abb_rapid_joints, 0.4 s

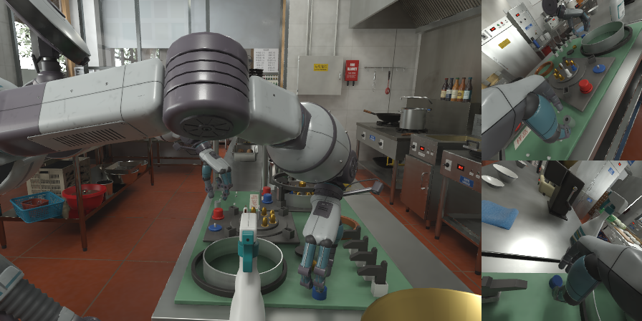R joints 137 24 -125 81 -74 103 -5, 763 -212 63, -2 -2 -100, -60 -80 3, 45, tips 22 25 153, 30 90 154, 6 91 155. L joints 121 91 -101 132 77 -42 8, 550 333 69, 4 -3 -100, -80 60 -5, 22, tips 22 -28 154, 22 -88 155, 9 -54 93. Torso joints 364. Camera 530 -849 466, 8 97 -22, 100 -9 1
T_ROB_R: MoveAbsJ [136.6,24.1,-124.8,80.7,-73.7,103.5,-4.8], vmax, fine, tool0;
T_ROB_R: g_MoveTo 44.9;
T_ROB_R: Set_thumb [21.6,25.3,153.1];
T_ROB_R: Set_index [29.8,90.4,154.5];
T_ROB_R: Set_middle [5.8,90.8,154.7];
T_ROB_L: MoveAbsJ [120.9,90.7,-100.8,132.2,76.5,-41.6,8.1], vmax, fine, tool0;
T_ROB_L: g_MoveTo 22.5;
T_ROB_L: Set_thumb [21.5,-28.3,153.5];
T_ROB_L: Set_index [22.2,-87.9,154.7];
T_ROB_L: Set_middle [8.7,-54.4,92.5];
Set_torso [363.6];

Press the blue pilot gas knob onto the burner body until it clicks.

T_ROB_R: MoveAbsJ [135.5,24.2,-124.9,80.7,-74.7,102.0,-4.3], vmax, fine, tool0;
T_ROB_R: g_MoveTo 34.1;
T_ROB_R: Set_thumb [21.6,31.3,153.1];
T_ROB_R: Set_index [29.8,85.4,154.5];
T_ROB_R: Set_middle [5.8,85.8,154.7];
T_ROB_L: MoveAbsJ [120.8,90.6,-100.8,132.2,76.5,-41.7,8.2], vmax, fine, tool0;
T_ROB_L: Set_thumb [20.9,-28.3,153.5];
T_ROB_L: Set_index [22.1,-88.1,154.7];
T_ROB_L: Set_middle [8.7,-54.7,92.0];
